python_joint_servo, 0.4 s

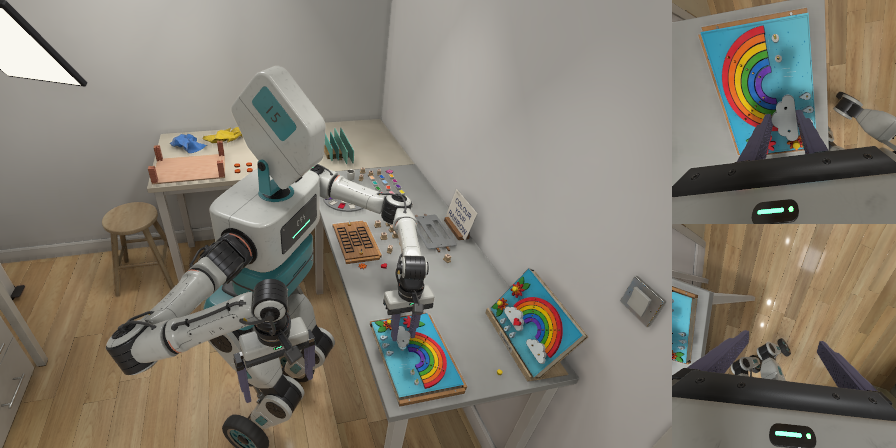R joints 140 83 -111 113 107 -114 72, 330 -419 232, 0 0 -100, -64 -77 0, 128. L joints 85 2 -83 69 -97 94 15, 501 -32 69, 1 0 -100, -78 -62 0, 44. Torso joints 302. Base. Camera 667 -861 1064, -34 73 -59, 90 44 2
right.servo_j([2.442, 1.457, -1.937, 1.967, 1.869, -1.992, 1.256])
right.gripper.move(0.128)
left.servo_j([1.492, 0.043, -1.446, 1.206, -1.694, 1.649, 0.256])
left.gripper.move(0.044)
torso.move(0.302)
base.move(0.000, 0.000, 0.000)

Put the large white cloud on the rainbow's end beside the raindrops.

left.servo_j([1.487, 0.044, -1.449, 1.206, -1.697, 1.643, 0.254])
left.gripper.move(0.034)
